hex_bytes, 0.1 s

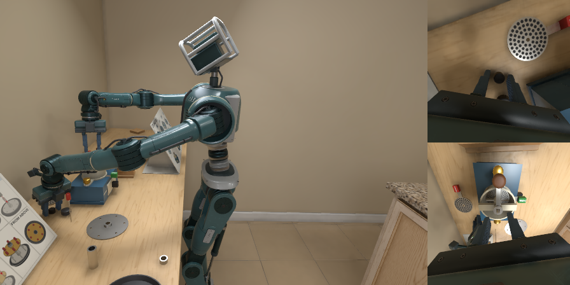R -471 403 941, 5 99 -16, 94 0 33, 36. L -563 592 779, -24 96 13, 47 0 88, 37. Base. Camera 606, 3 33 94, 100 -8 0

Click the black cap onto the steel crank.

800800800800800800AB48017F88017FE7E67FDFFF800800800
